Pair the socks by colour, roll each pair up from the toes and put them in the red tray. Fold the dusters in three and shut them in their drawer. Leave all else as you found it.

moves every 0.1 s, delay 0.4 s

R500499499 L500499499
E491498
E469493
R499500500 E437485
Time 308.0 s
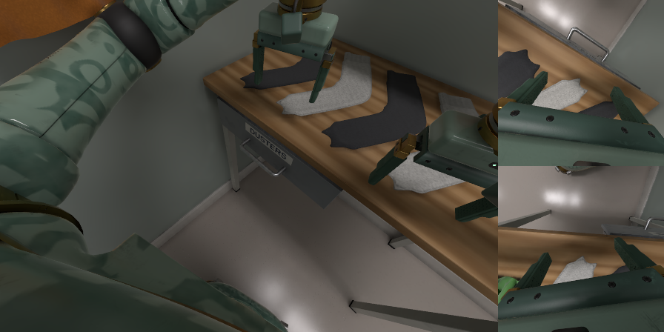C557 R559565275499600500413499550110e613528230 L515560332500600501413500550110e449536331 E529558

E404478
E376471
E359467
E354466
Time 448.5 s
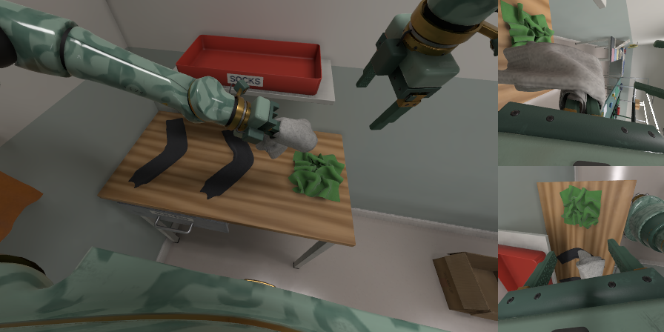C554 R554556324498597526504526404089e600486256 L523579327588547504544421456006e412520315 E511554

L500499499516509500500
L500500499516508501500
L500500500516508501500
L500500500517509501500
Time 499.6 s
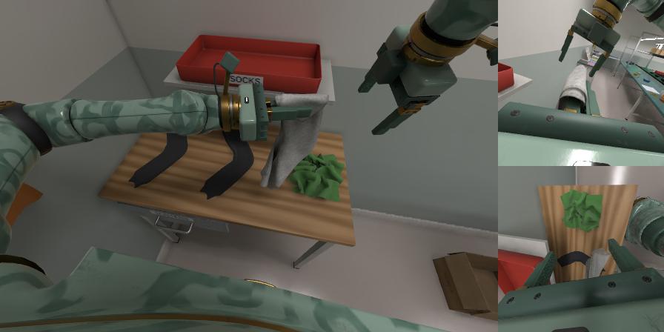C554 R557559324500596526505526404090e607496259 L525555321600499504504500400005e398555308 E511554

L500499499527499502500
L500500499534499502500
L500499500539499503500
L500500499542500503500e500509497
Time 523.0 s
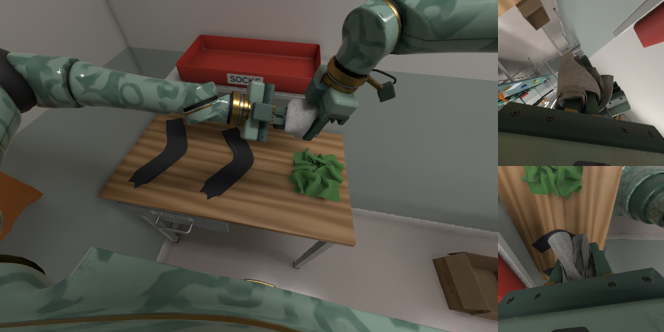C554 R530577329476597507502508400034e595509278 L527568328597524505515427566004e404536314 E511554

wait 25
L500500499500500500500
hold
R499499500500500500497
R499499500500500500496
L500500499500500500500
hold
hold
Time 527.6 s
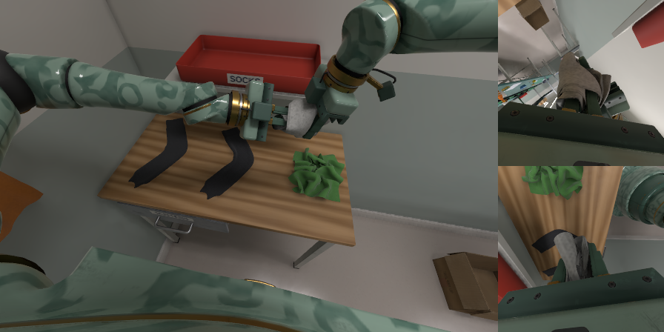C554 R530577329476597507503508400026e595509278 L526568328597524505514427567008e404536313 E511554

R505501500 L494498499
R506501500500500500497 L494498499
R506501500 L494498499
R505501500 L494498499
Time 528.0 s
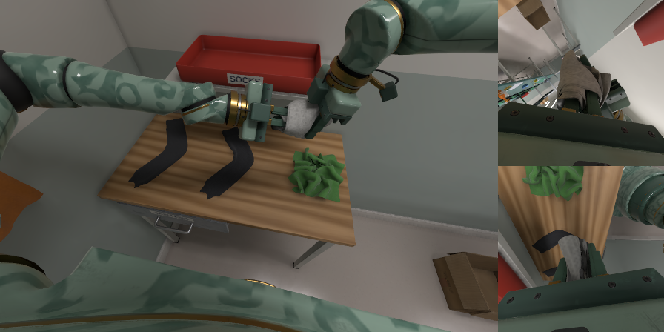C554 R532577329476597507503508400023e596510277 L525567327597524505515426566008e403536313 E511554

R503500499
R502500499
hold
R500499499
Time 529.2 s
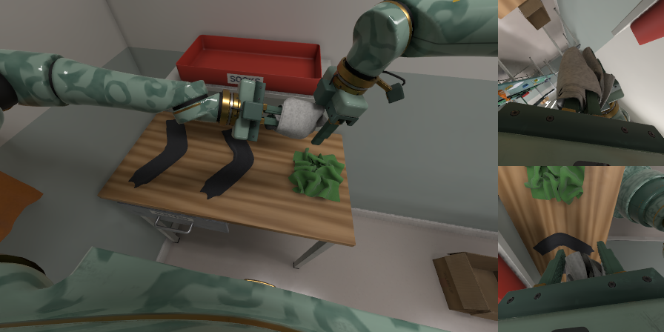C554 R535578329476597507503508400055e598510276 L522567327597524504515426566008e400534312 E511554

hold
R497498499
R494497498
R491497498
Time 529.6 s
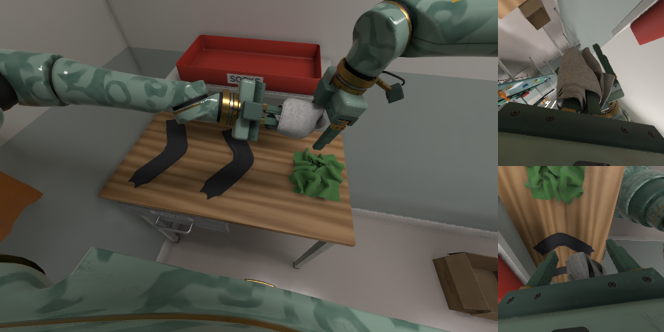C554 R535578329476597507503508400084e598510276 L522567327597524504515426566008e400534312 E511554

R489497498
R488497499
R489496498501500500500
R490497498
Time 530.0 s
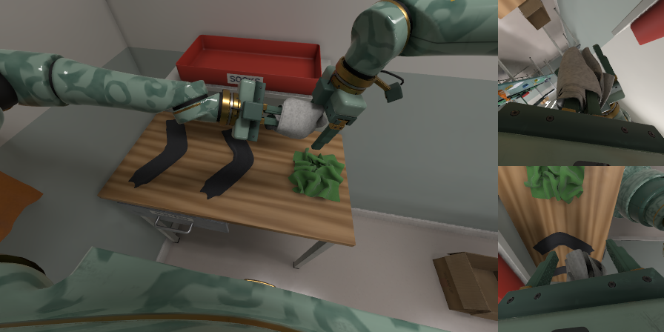C554 R533577329476597507503508400084e597510277 L522567327597524504515426566008e400534312 E511554

R492497498
hold
hold
R500500500
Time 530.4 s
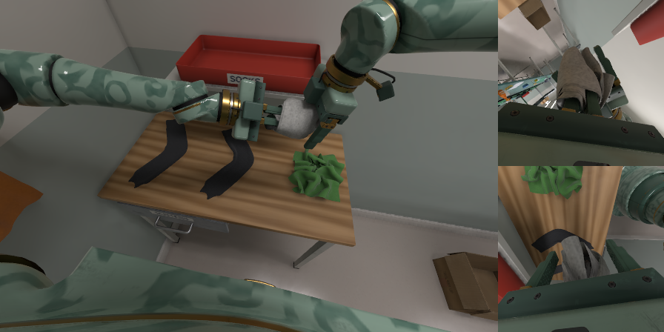C554 R528576328476597508503508400084e594509278 L522567327597524504515426566008e400534312 E511554

hold
R499500500500500500497
hold
R500499499500500500497
hold
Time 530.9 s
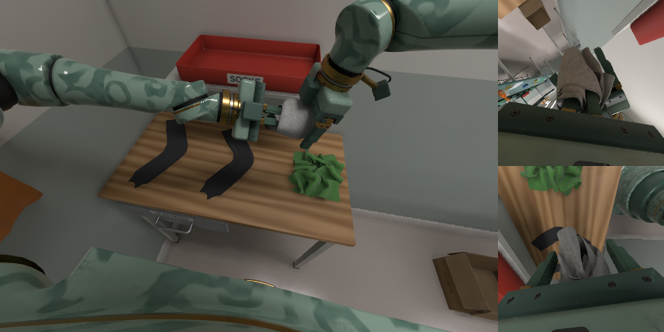C554 R527576328476597508503509400084e593509279 L522567327597524504515426566008e400534312 E511554

R500499499500500500497
hold
R500500500500500500497
hold
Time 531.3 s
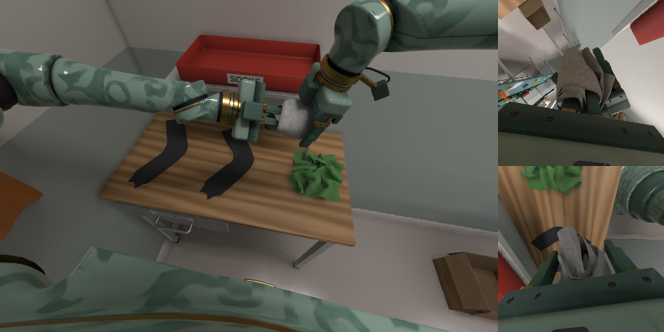C554 R527576328476597508503508400078e593509279 L522567327597524504515426566008e400534312 E511554

R500500499500500500497
hold
R500499499500500500497
hold
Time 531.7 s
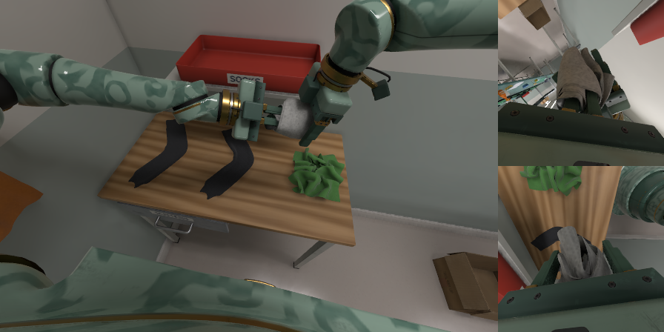C554 R527576328476597507503508400072e593509279 L522567327597524504515426566008e400534312 E511554

R500499500500500500497
hold
R500500499500500500497
R500500499
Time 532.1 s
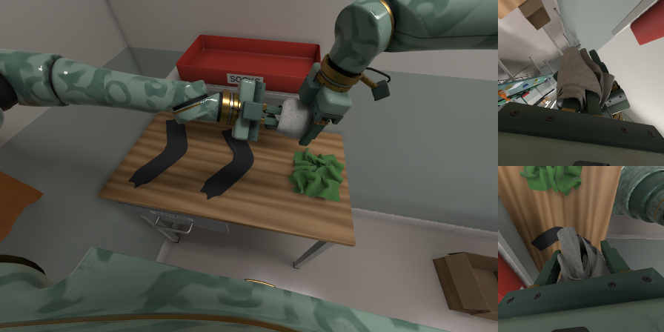C554 R527576328476597507503508400066e593509279 L522567327597524504515426566008e400534312 E511554

R500500500500500500497
hold
R500500499500500500497
hold
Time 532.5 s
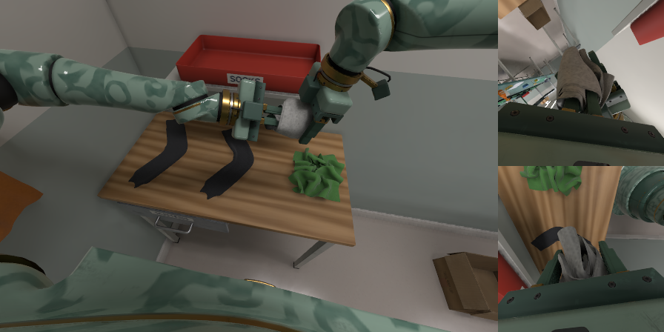C554 R527576328476597507503508400060e593509279 L522567327597524504515426566008e400534312 E511554

R500499499501500500497
hold
R500499500500500500497
hold
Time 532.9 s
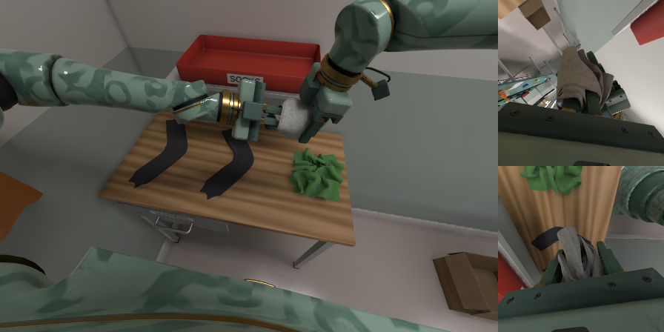C554 R527576328476597507503508400054e593509279 L522567327597524504515426566008e400534312 E511554

R500500500500500500497
hold
R500500499500500500497
hold
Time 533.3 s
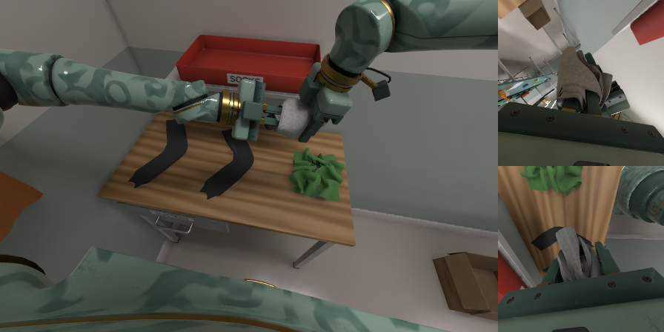C554 R527576328476597508503509400048e593509279 L522567327597524504515426566008e400534312 E511554

R500499499500500500497
hold
R500499500500500500497
hold
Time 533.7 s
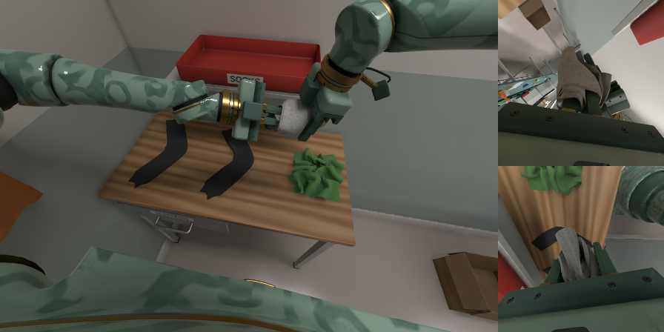C554 R527576328476597508503509400042e593509279 L522567327597524504515426566008e400534312 E511554

R499500500500500500497
hold
R500499499500500500497
hold
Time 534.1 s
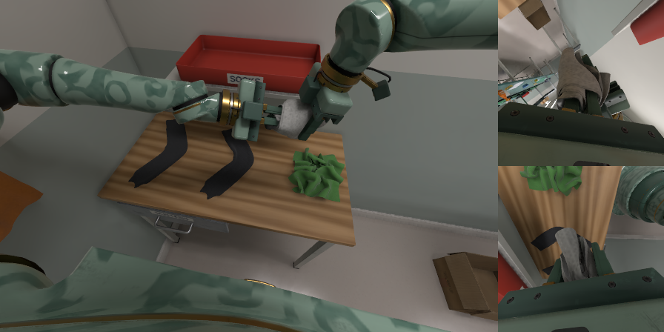C554 R527576328476597508503509400036e593509279 L522567327597524504515426566008e400534312 E511554

R500499500500500500497
R500500500
R500500500500500500497
hold
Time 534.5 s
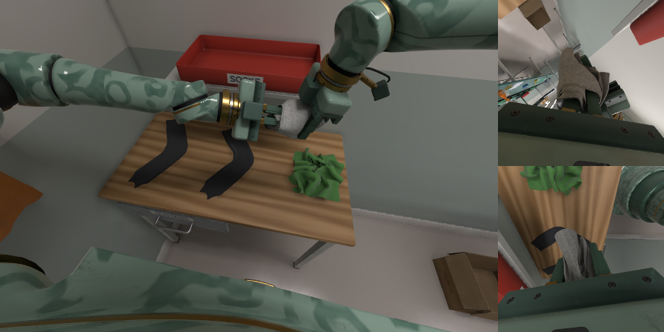C554 R527576328476597508503508400031e593509279 L522567327597524505515426566008e400534312 E511554

R500499499500500500497
hold
R500499500500500500497
hold
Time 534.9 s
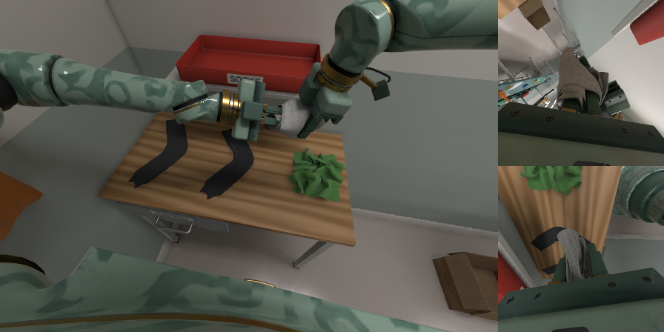C554 R527576328476597507503508400026e593509279 L522567327597524505515426566008e400534312 E511554

R500500500500500500497
hold
hold
hold
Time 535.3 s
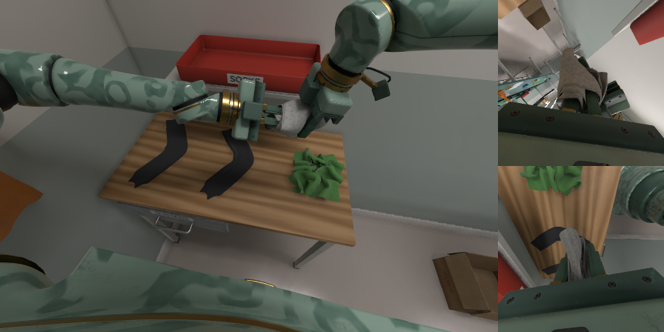C554 R527576328476597507503508400022e593509279 L522567327597524505515426566008e400534312 E511554

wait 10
R501500500 L499499499
R503500500
R504500500500501500497 L498499499
R505501500
R505501500500500500497 L498499499
R506501500 L497499499
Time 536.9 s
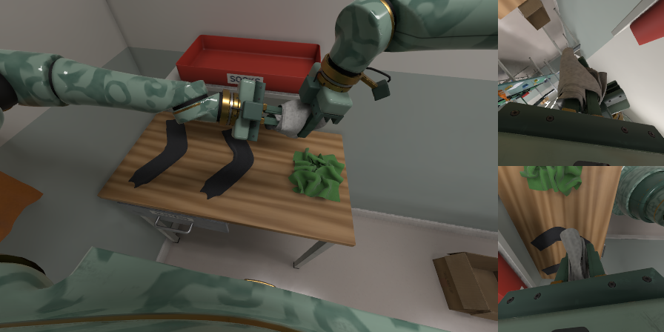C554 R527576328476597507503508400020e594509279 L522567327597524505515426566008e400534312 E511554

R507501500 L496499499
R507501500500500500497
R507501500 L497499499
R507501500500500500497 L497499499
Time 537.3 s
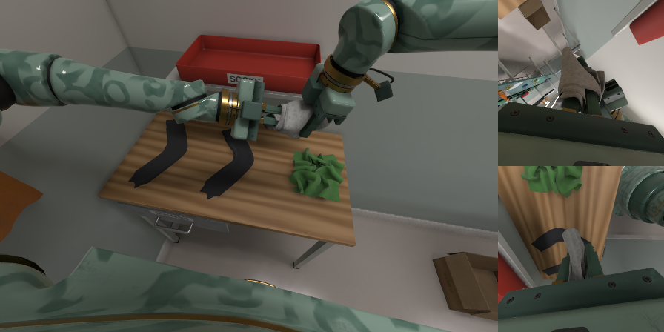C554 R528576328476597507503508400017e595509278 L521566327597524505515426566008e400534311 E511554

R506501500 L497499499
R506501500500500500497 L497499500
R506501500 L497498500
R506501499500500500497 L497499500
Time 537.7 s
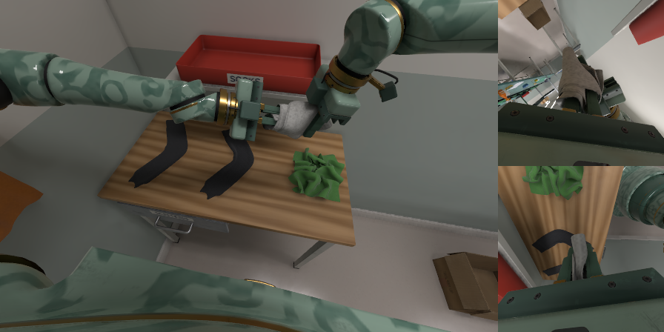C554 R531577328476597508503509400013e596510277 L520566327597524504515426566008e399533311 E511554

R505501499 L498499499
R505501500 L498499499
R505501500 L498499499
R506501500 L497499499
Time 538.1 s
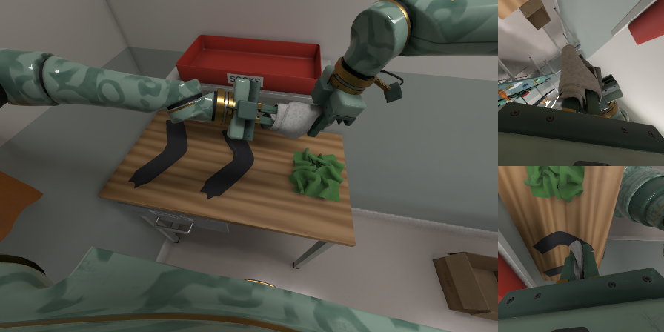C554 R534577329476597508503509400005e598510276 L519566327597524504515426566008e398533310 E511554

R506501500
R505500500 L498499499
R504500500
R503500499 L498499499
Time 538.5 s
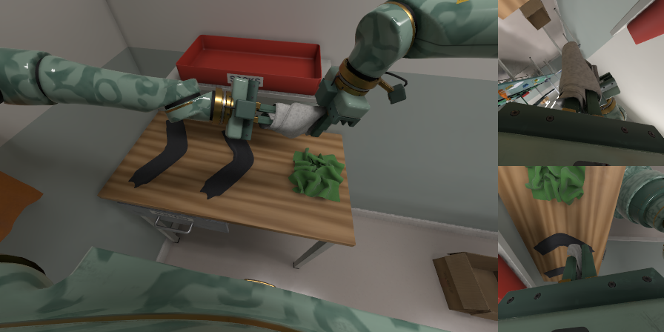C554 R536578329476597508503509400005e599511275 L519566327597524505515426566008e397532310 E511554

R502500499
hold
hold
hold
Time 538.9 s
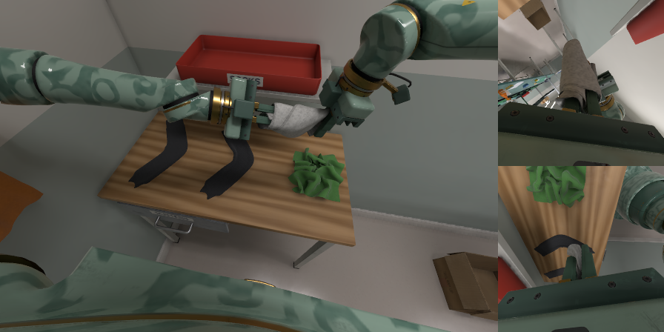C554 R538579329476597508503509400005e600511275 L518566327597524505515426566008e397532310 E511554

hold
R499499500
R497499501 L501500499
R495498502
R494497502 L502500500
R493497503 L503500500
R493497503 L503501499
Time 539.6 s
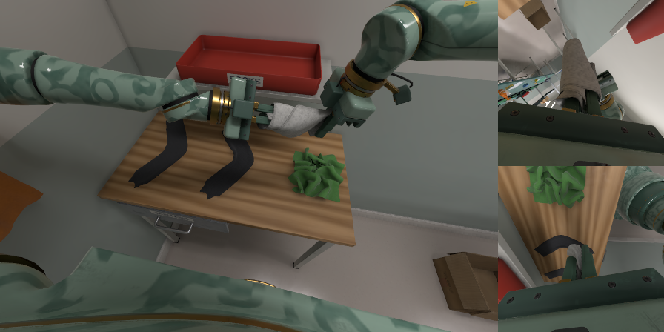C554 R538579329476597508503509400005e600511275 L518565327597524505515426566008e397532310 E511554

R493497503 L503501499
R492497503 L503500500
R492497503 L503500500
R493497503 L503500500
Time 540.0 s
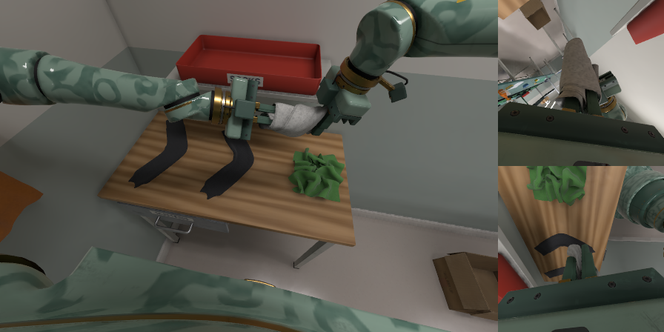C554 R535578330476597508503509400005e598511277 L519566327597524504515426566008e398533310 E511554

R493497502 L503500500
R492497503 L503500500
R493497503 L503500499
R493498502 L503500499
